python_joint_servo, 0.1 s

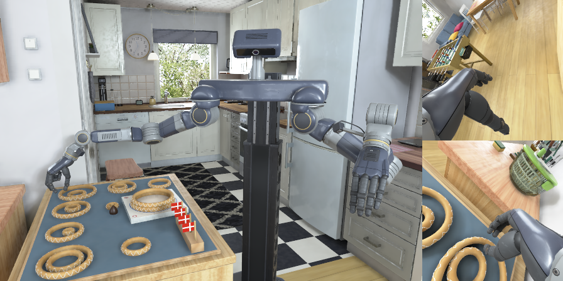R joints 89 70 -69 46 69 -54 -12, 382 -756 55, 0 0 -100, 79 -61 0, 23, tips 15 28 125, 23 65 125, 6 66 125, -10 40 66, -21 39 59. L joints 75 63 -49 102 68 -95 -4, 456 383 217, 0 0 -100, -98 21 0, 96, tips 15 12 123, 21 -106 124, 4 -106 125, -13 -107 122, -28 -104 102. Torso joints 563. Base. Camera 1283 315 547, -90 -37 -22, -38 92 -1
right.servo_j([1.558, 1.221, -1.206, 0.795, 1.200, -0.937, -0.215])
right.gripper.move(0.023)
right.move_thumb(0.015, 0.028, 0.125)
right.move_index(0.023, 0.065, 0.125)
right.move_middle(0.006, 0.066, 0.125)
right.move_ring(-0.010, 0.040, 0.066)
right.move_little(-0.021, 0.039, 0.059)
left.servo_j([1.311, 1.107, -0.855, 1.781, 1.187, -1.655, -0.064])
left.gripper.move(0.096)
left.move_thumb(0.015, 0.012, 0.123)
left.move_index(0.021, -0.106, 0.124)
left.move_middle(0.004, -0.106, 0.125)
left.move_ring(-0.013, -0.107, 0.122)
left.move_little(-0.028, -0.104, 0.102)
torso.move(0.563)
base.move(0.000, 0.000, 0.000)

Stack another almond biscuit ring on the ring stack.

right.servo_j([1.542, 1.227, -1.192, 0.733, 1.188, -0.912, -0.208])
right.move_thumb(0.014, 0.027, 0.125)
